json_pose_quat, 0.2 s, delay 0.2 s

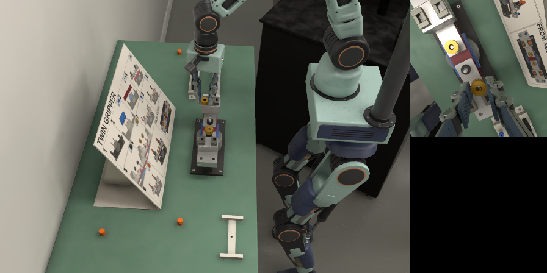R 423 71 170, 0 -1 -100, 98 -18 0, 24. Base. Camera 360 1154 1144, 4 -69 -73, -100 -7 1
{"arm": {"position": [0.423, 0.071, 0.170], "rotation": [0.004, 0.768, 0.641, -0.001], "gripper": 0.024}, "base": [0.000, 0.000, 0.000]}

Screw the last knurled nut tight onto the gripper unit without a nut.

{"arm": {"position": [0.404, 0.093, 0.141], "rotation": [0.000, 0.706, 0.708, -0.002], "gripper": 0.015}}
